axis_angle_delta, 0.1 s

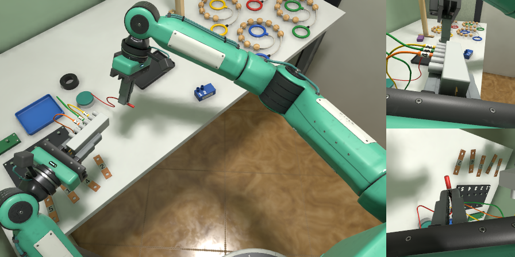R 703 25 179, -15 51 -84, -48 71 52, 5. L 634 142 205, 41 -90 -13, -91 -38 -17, 25. Camera 228 124 781, 42 -28 -86, -57 -82 -1

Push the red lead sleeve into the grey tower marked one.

right position: 1.3 3.9 3.6; rotation: 0.93 0.33 -0.14 10.4; gripper: 0.0
left position: 0.0 0.0 0.0; rotation: -0.83 -0.52 -0.22 0.1; gripper: 0.1
